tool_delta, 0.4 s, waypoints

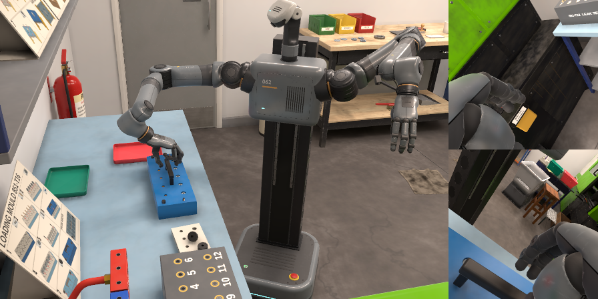R -201 805 1443, 11 99 3, 97 -11 21, 40, tips 17 18 123, 26 75 125, 6 75 124, -13 41 67. L 536 597 1229, 0 100 1, 22 -1 97, 96, tips 17 13 122, 29 -106 123, 6 -107 125, -18 -107 121. Base. Camera 928, 0 46 89, 100 -1 0

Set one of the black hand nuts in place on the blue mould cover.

R431505466503494555500t500500500i500500500m500500500r500500500 L500500500 B500500500
